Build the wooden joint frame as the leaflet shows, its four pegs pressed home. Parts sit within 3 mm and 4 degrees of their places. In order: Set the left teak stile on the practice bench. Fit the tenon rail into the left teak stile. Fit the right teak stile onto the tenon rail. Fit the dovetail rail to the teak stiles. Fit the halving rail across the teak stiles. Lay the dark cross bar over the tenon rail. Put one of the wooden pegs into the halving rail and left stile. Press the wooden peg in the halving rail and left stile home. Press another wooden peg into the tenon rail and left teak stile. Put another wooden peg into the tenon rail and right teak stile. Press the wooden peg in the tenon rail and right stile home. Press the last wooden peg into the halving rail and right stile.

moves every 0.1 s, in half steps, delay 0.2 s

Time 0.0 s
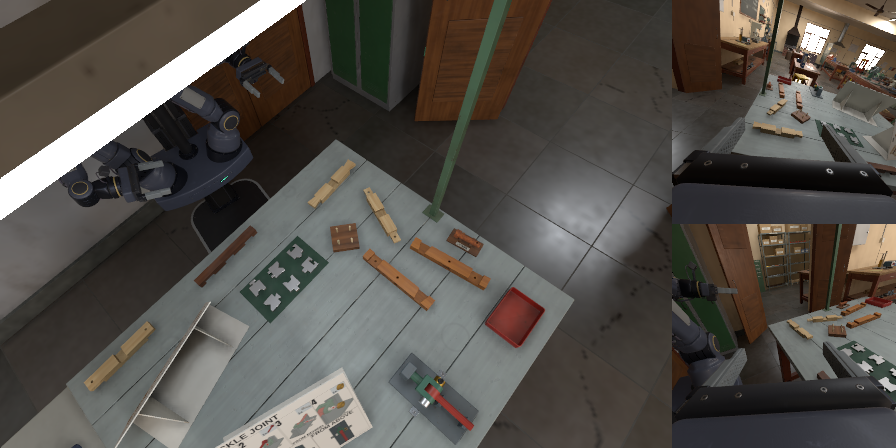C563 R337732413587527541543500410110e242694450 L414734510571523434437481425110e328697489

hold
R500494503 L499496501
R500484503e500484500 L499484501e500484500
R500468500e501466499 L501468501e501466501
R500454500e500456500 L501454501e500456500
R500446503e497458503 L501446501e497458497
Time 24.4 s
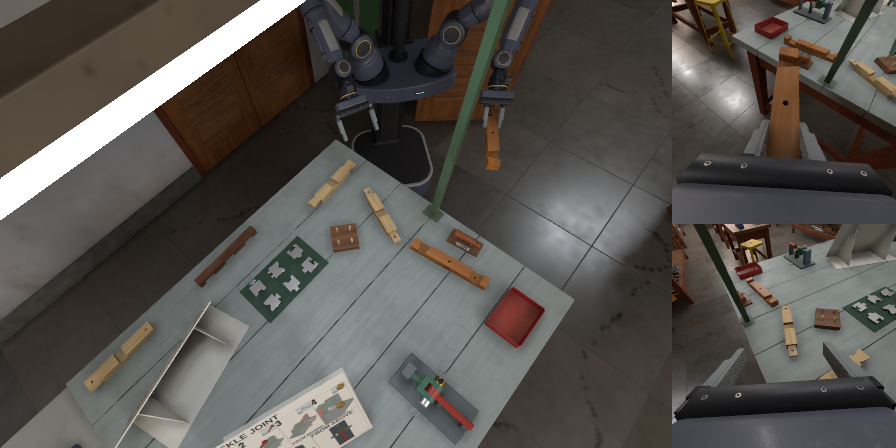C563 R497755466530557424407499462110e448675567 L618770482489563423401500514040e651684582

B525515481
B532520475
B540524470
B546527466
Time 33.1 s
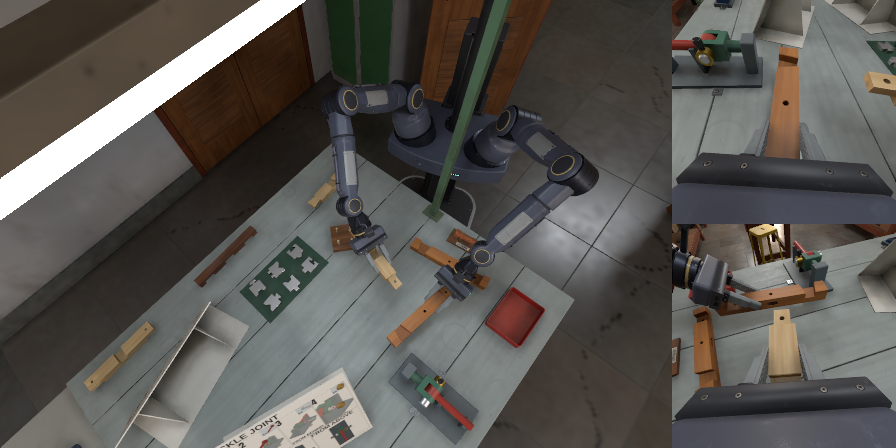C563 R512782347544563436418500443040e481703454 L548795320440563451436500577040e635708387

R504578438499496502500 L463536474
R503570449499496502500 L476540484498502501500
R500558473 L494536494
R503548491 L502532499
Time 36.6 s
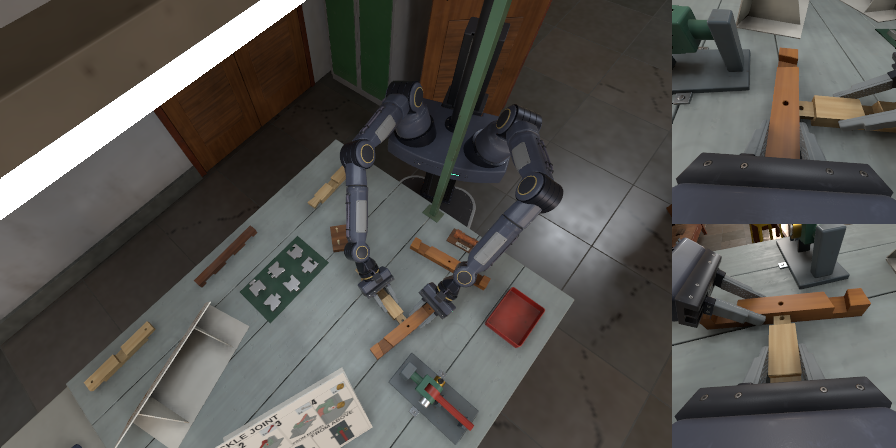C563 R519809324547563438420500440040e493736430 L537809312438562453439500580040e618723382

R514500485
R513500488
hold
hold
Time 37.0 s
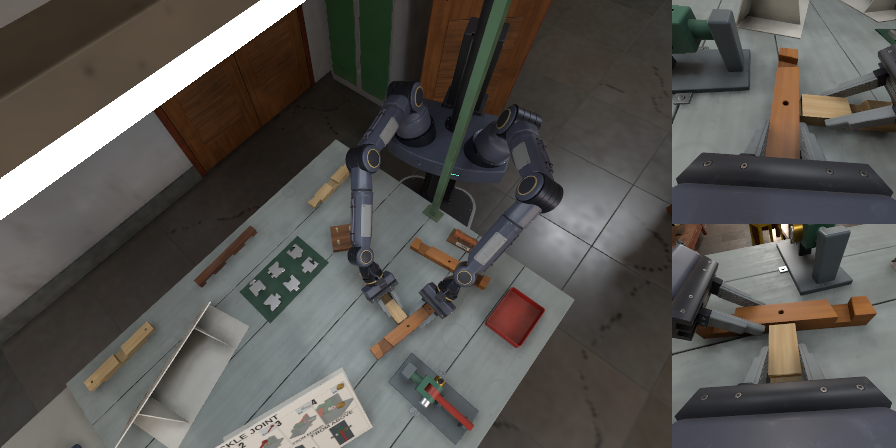C563 R521809320547563438420500440040e498738427 L537809312438562453439500580040e618723382

R502500501
hold
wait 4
R501500504502500499516 L501500502500500500516
hold
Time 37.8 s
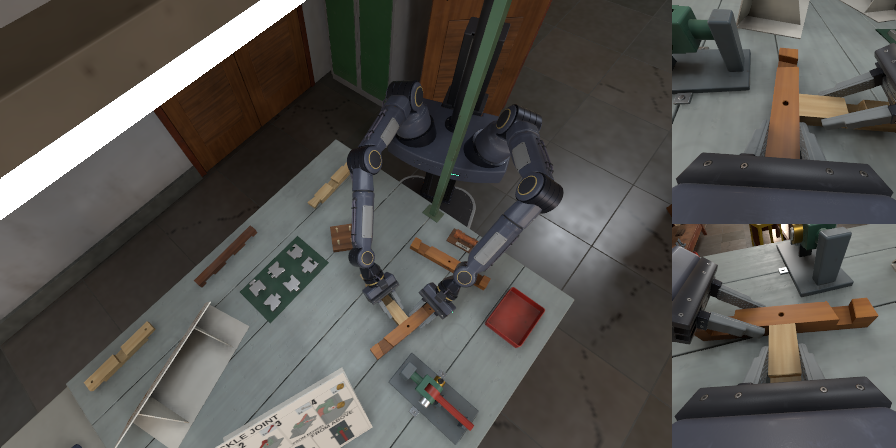C563 R522809319547563438420500439040e499739427 L538809312438563453439500580040e618723382

hold
hold
hold
R501496502
R501492502 L501492504
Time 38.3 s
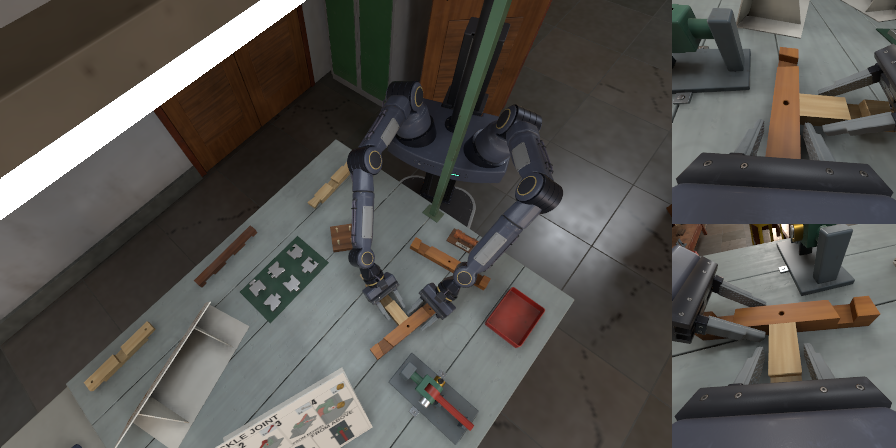C563 R522809319547563439420501439056e499739427 L537810312438563453439500580056e618723382

R497480505 L502486506
R493460512 L507470508
R486436521 L512454513
R476426539500504500500e461430535 L522438518
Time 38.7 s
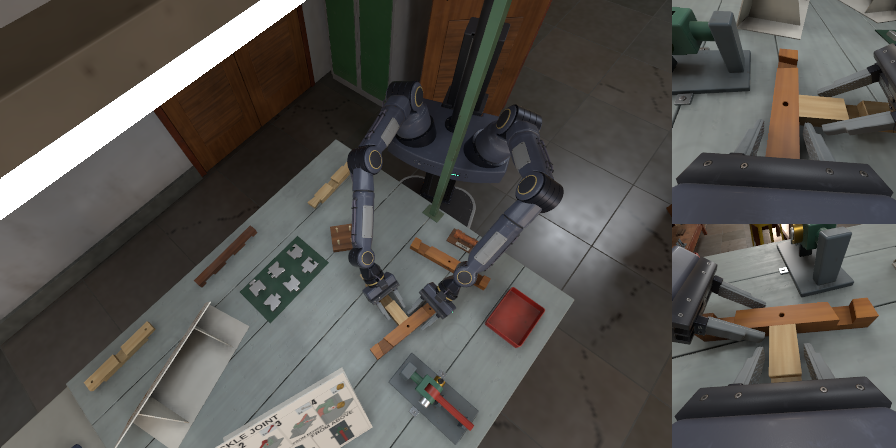C563 R522808319547563439420501439056e499738427 L538808312438563453439500580056e618722382

R466430561498510501500 L533432527
R459442579498518499500 L547436538500496500500
R459458590498524499500 L558452547500492500500
R456468595498526499500 L568464550498490501500
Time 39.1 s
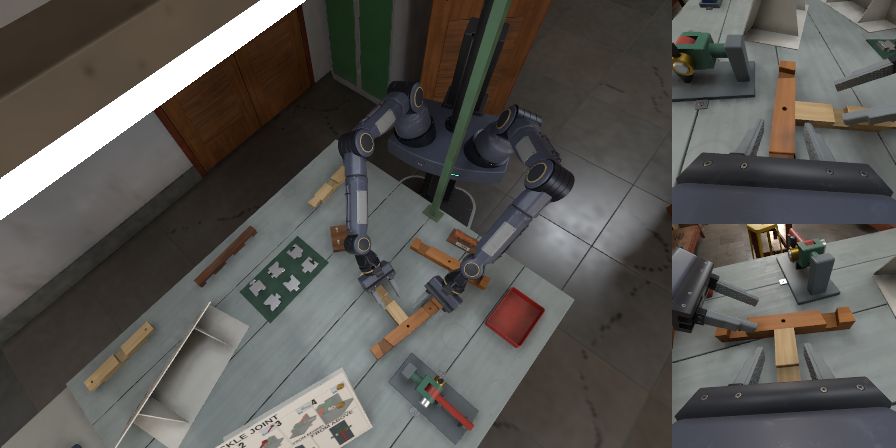C563 R517795326545563437418500442056e491723435 L542797315438562453439500579056e622710386

R455470598498528501500 L571466554499492502500
R455470598498528501500 L571466554499492502500
R457470597498528499500 L571466554497490503500
R457472597499528498500 L568468552497490503500
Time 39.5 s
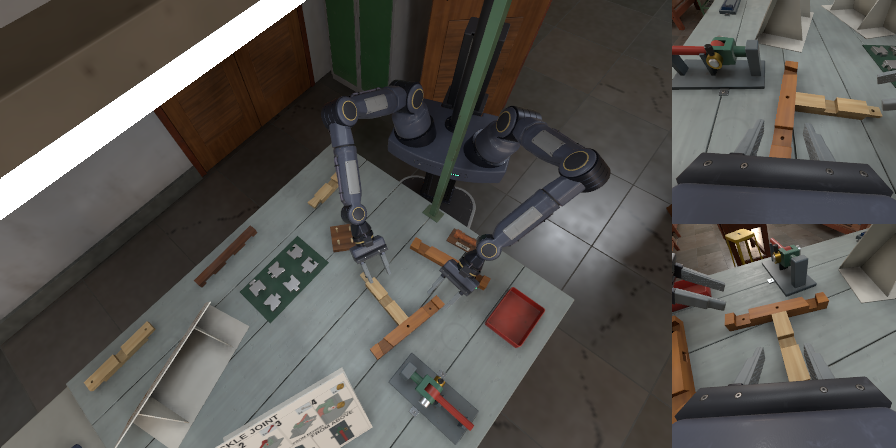C563 R508787345533561428409499458056e480707452 L555788325441562448434500576056e645707389

R456472595499528498500 L568468550499490502500
R456470595498526499500 L568468552499490502500
R453470598498528499500 L571468554499490502500
R453470600498528501500 L571466554499490502500
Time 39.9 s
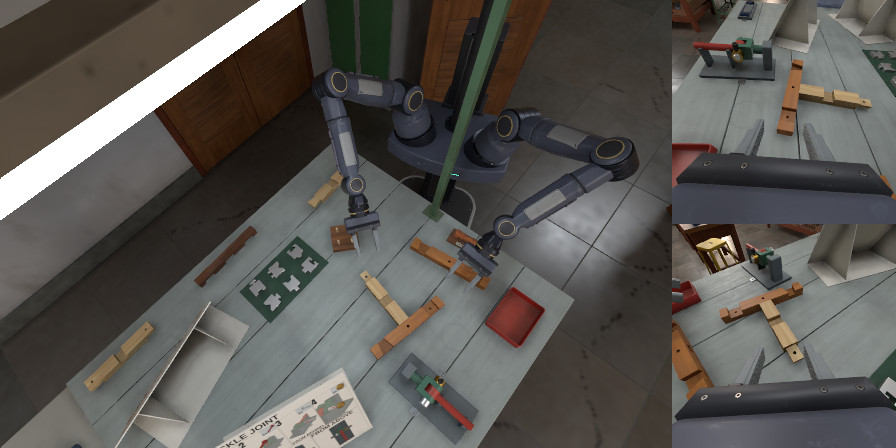C563 R499781365517560422402499478056e473698472 L569781336443560443429500571056e663705397

R455470599498528501500 L570466552498490501500
R455472593498526499500 L565470547498492501500
R459474586498524499500e521468581 L557474541499492502500
R467478569498520501500 L543480533
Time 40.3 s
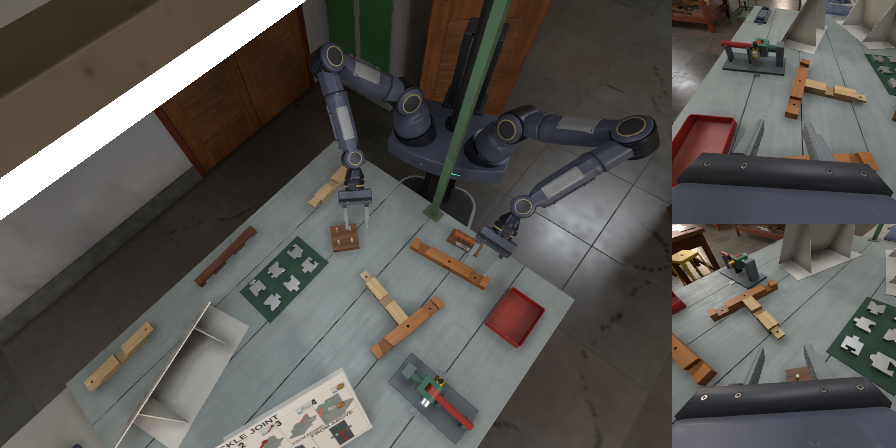C563 R490775386501559419400499498056e471692492 L584775346447558438424500565056e676699410

R477484549498514501500 L530486522500496500500
R487492527500508500500 L516494512500498500500
R495496512500504500500
hold
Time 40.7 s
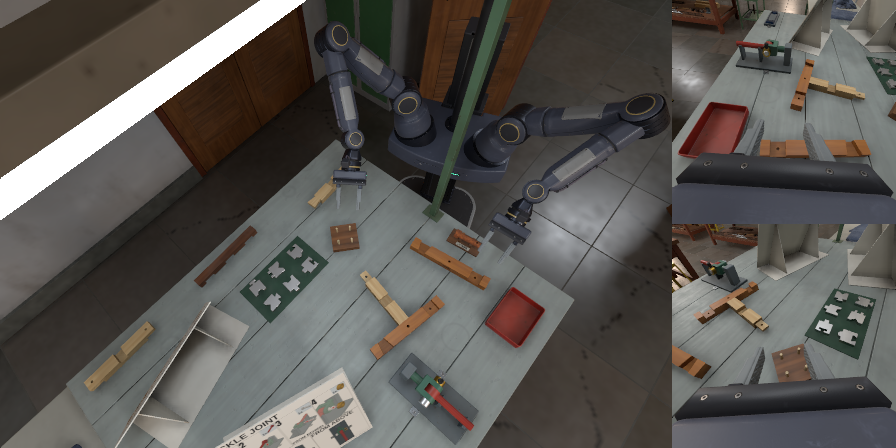C563 R483770400490557419401500512056e476687506 L594770353449557436422500562056e681694421

L501498502
hold
B499501499
B497505495
B493511488
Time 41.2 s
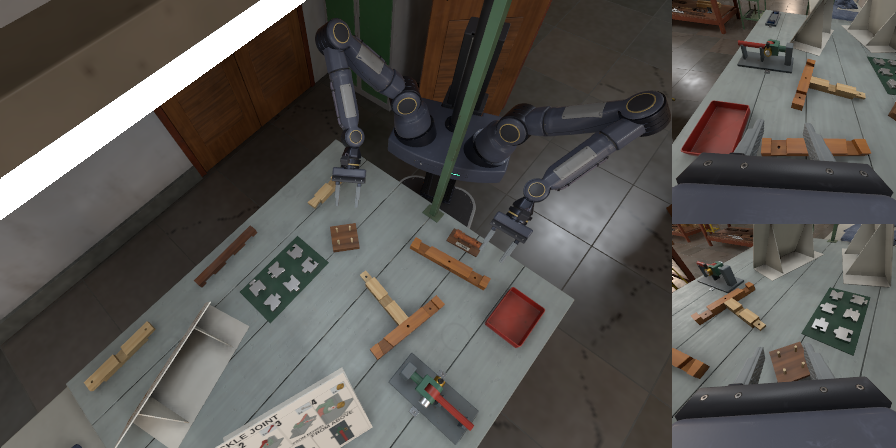C563 R482770401488558419401500514056e476686508 L594770353449557436421500562056e682693421

R503498501 B489518482
B486523476
B483529470
B479535464
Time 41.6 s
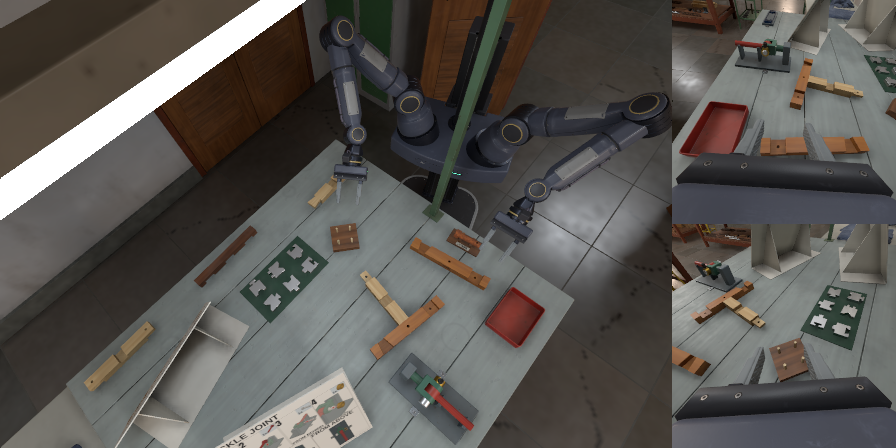C563 R484770405486558419401500517056e482686512 L594770354448557437423500564056e685693420

B476541458
B474545454
B471550449
B469553445
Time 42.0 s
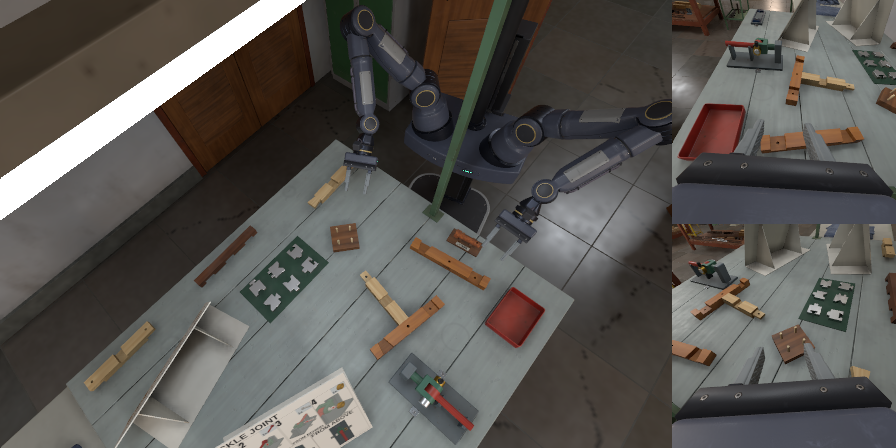C563 R491770418478558421404500527056e499686524 L596770356442557443430500571056e692693412

B468556443
B466560439
B464564435
B463565433
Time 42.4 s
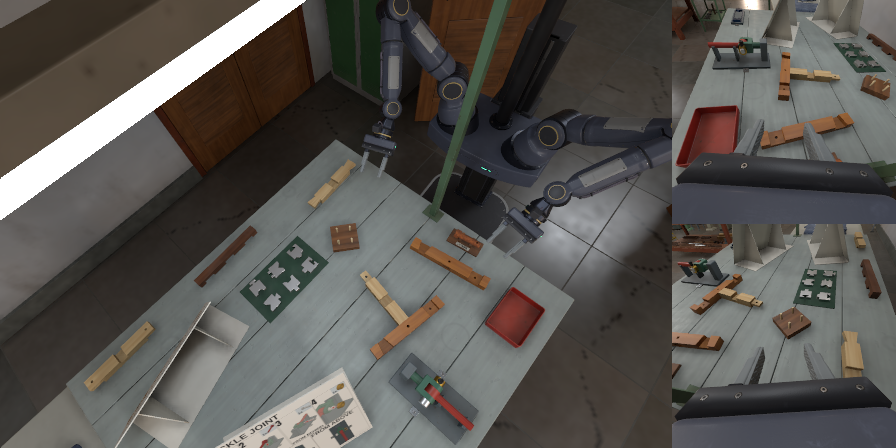C563 R505770436466557425409500541056e529686540 L600770359433557452442500581056e703693400

B464565434
B463567432
B462568431
B463566433
